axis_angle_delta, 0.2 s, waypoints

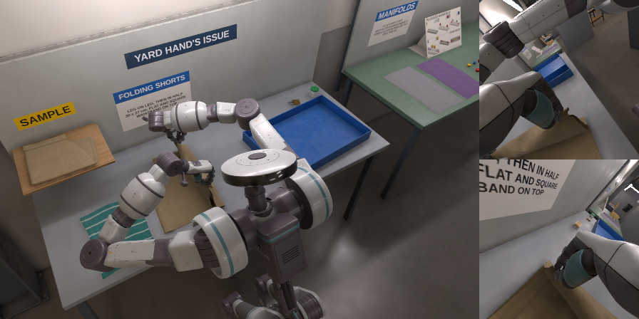R 871 0 948, 0 0 -100, 31 -95 0, 0, tips 22 53 151, 29 72 154, 6 67 153. L 461 34 1039, 0 -16 -99, -6 98 -16, 0, tips 17 -53 151, 25 -69 155, 6 -68 154. Base. Camera -496 492 2328, 57 -38 -73, -53 -85 2

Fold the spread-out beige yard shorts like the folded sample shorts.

right position: 0.0 0.4 -0.3; gripper: 0.0; thumb: 0.3 2.5 -1.2; index: 0.0 -2.2 -0.9; middle: 0.0 -0.7 -0.3
left position: 0.0 0.9 -0.4; rotation: -0.96 -0.28 0.00 0.8; thumb: 0.8 -2.6 -1.2; index: 0.3 2.3 -1.0; middle: 0.1 1.0 -0.5
base: 0.0 0.0 0.0
